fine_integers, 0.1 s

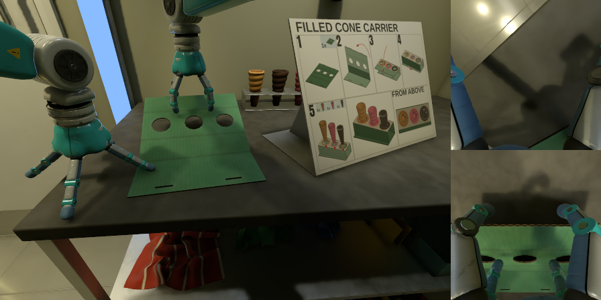R 643 -231 80, 1 0 -100, -91 -42 -1, 107, tips 0 -60 123, 60 0 124, 0 60 124, -60 0 123. L 538 23 -5, 5 7 -100, 94 -35 2, 126, tips 0 105 99, 104 0 100, 0 -104 100, -105 0 99. Base. Head -30 32. Camera 152 -46 244, 74 -43 -52, -51 -86 0
64316,-23101,7991,-26433,16910,-159,10718,0,-6022,12340,5987,0,12374,0,6035,12353,-5967,0,12329,53826,2327,-549,-25557,-17749,-1172,12610,0,10473,9917,10400,0,10028,0,-10400,10028,-10524,0,9861,0,0,0,-5321,5507

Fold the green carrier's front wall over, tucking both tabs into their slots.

64351,-22966,7341,-26469,16933,-157,9183,0,-5422,12340,4987,0,12374,0,4935,12353,-4767,0,12329,53611,2991,-2156,-24904,-17325,-2279,12610,0,10479,9900,10560,0,9879,0,-10557,9880,-9259,0,11105,10,0,5,-5303,5496
